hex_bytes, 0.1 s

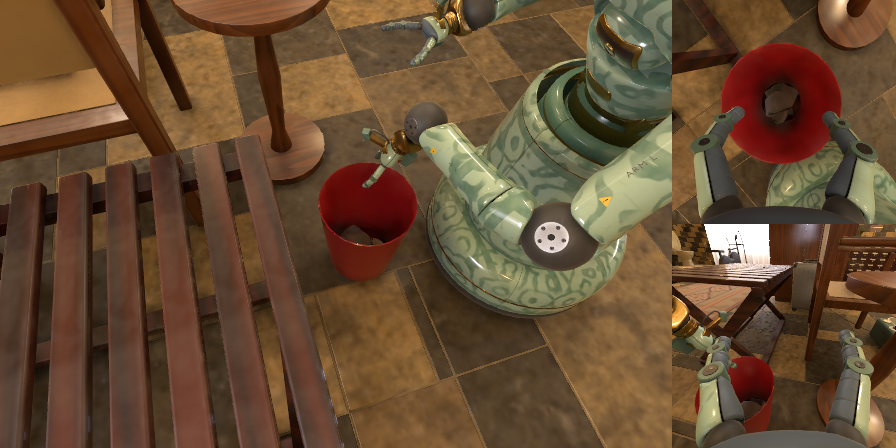R 121 463 634, -88 7 -48, -48 -9 87, 83, tips 0 -50 96, 0 49 97. L 76 609 457, -39 91 16, 37 0 93, 63, tips 0 37 96, 0 -37 97. Camera 996, 1 88 48, 100 -1 0

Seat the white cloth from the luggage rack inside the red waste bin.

done
